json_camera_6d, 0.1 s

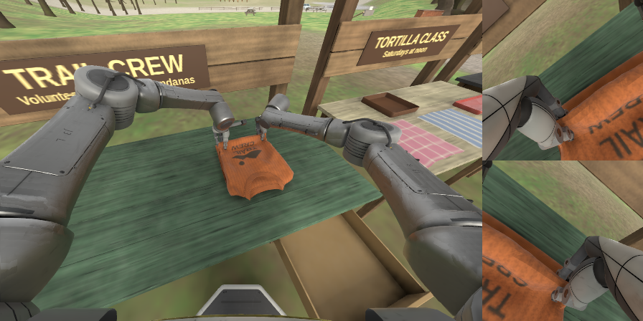R 103 -129 863, 3 75 66, -34 -62 71, 6, tips 15 32 135, 25 53 135, 3 54 136, -11 51 131. L -85 -80 817, 3 75 66, 34 61 -71, 4, tips 15 -32 135, 25 -52 135, 9 -53 136, -11 -52 131. Base. Head 0 46. Camera 1411, 0 -69 -72
{"right": {"position": [0.103, -0.129, 0.863], "rotation": [-0.941, 0.245, -0.233, -0.337, -0.618, 0.710], "gripper": 0.006, "thumb": [0.015, 0.032, 0.135], "index": [0.025, 0.053, 0.135], "middle": [0.003, 0.054, 0.136], "ring": [-0.011, 0.051, 0.131]}, "left": {"position": [-0.085, -0.080, 0.817], "rotation": [0.940, -0.245, 0.238, 0.341, 0.615, -0.711], "gripper": 0.004, "thumb": [0.015, -0.032, 0.135], "index": [0.025, -0.052, 0.135], "middle": [0.009, -0.053, 0.136], "ring": [-0.011, -0.052, 0.131]}, "base": [0.000, 0.000, 0.000], "head": [0.000, 0.803]}

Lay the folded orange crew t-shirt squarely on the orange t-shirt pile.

{"right": {"position": [0.102, -0.128, 0.869], "rotation": [-0.942, 0.244, -0.231, -0.335, -0.619, 0.710], "gripper": 0.000, "thumb": [0.021, 0.078, 0.114], "index": [0.018, 0.030, 0.124], "middle": [0.006, 0.041, 0.129], "ring": [-0.011, 0.047, 0.129]}, "left": {"position": [-0.087, -0.079, 0.822], "rotation": [0.941, -0.243, 0.237, 0.339, 0.616, -0.711], "gripper": 0.000, "thumb": [0.022, -0.079, 0.113], "index": [0.019, -0.031, 0.125], "middle": [0.005, -0.039, 0.129], "ring": [-0.011, -0.048, 0.129]}, "base": [0.000, 0.000, 0.000], "head": [0.000, 0.803]}
